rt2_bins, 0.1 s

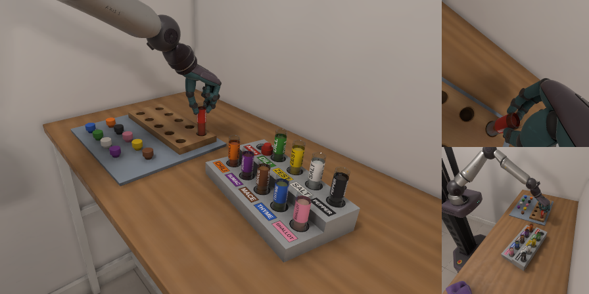R 667 218 108, -1 0 -100, 100 -1 -1, 18, tips 15 30 124, 23 63 125, 6 62 125, -10 42 56, -22 41 51. Base. Camera 184 -438 435, 57 67 -48, 77 -64 2

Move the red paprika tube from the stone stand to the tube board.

0 128 128 126 128 128 128 248 128 128 128 128 128 128 128 128 128 128 128 128 128 128 128 128 128 128
